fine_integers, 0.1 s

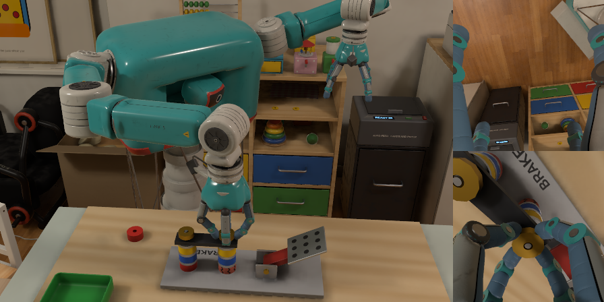R 608 -205 106, 0 0 -100, 54 84 0, 22, tips 0 -18 122, 17 0 123, 0 17 123, -18 0 122. L 353 322 183, 0 0 -100, 0 -100 0, 126, tips 0 73 123, 73 0 123, 0 -73 123, -73 0 123. Camera 1215 -562 684, -75 44 -50, 52 86 -2
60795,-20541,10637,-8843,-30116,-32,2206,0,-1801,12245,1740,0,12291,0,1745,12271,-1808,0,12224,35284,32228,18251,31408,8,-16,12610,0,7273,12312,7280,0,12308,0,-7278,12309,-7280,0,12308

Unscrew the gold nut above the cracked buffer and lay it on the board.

60882,-20640,10677,-1431,-31341,-19,714,0,-336,11468,-539,0,10998,0,-451,11075,182,0,11135,35279,32200,18213,31415,0,-29,12610,0,7273,12311,7281,0,12308,0,-7278,12309,-7279,0,12308
